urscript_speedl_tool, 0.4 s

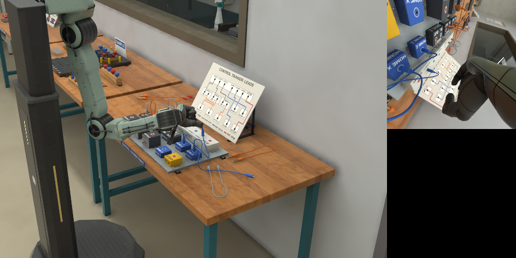R 32 899 1907, 84 37 41, -44 1 90, 14, tips 23 34 128, 23 79 130, 8 53 89, -13 48 79. Base. Camera 1078, 0 44 90, 100 -1 0

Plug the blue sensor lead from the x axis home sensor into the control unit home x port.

speedl(in_tool([0.000, 0.000, 0.000, 0.00, 0.00, 0.00]), a=5)
rq_move(225)
set_thumb([0.000, 0.000, 0.000])
set_index([0.000, 0.000, 0.000])
set_middle([0.000, 0.000, 0.000])
set_ring([0.000, 0.000, 0.000])
set_base([0.143, 0.000, -0.003])
